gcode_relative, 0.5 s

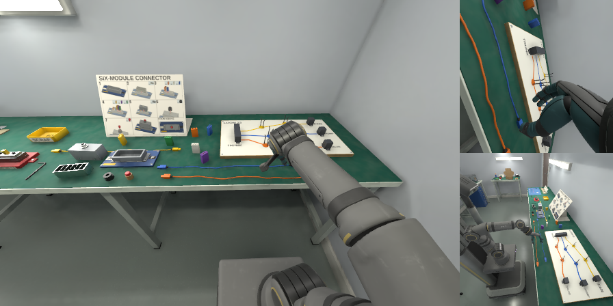R 412 -35 104, 10 -47 -88, 98 20 0, 45, tips 13 11 104, 18 69 106, 4 68 105. Base. Camera 23 156 475, 75 -2 -66, -3 -100 0

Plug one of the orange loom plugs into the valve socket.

G91 G1 X-11.4 Y-80.7 Z-19.6 A-0.3 B0.4 C-9.5 S45.7
M100 (thumb) -1.0 -5.7 1.0
M100 (index) 0.0 0.7 -1.0
M100 (middle) 0.0 1.8 1.0
